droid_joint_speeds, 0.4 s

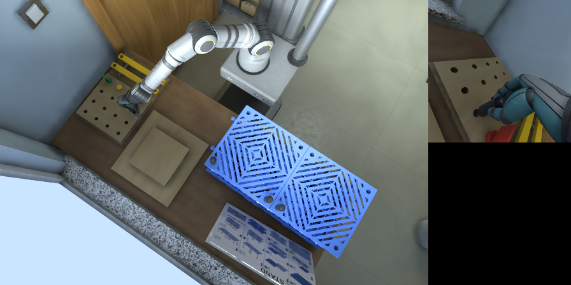R joints 37 53 10 74 -58 35 80, 539 -345 99, 0 0 -100, 35 -94 0, 17, tips 13 25 104, 18 54 105, 3 55 105. Torso joints 571. Base. Camera 675 217 1264, -18 -13 -98, -56 83 -1

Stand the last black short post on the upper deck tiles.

[0.09, -0.52, 0.31, 0.26, 0.16, 0.26, -0.28, 0.98, 0.000, -0.008, 0.005, -0.001, 0.005, 0.003, -0.002, 0.003, 0.003, 0.003, 0.000, 0.000, 0.000]
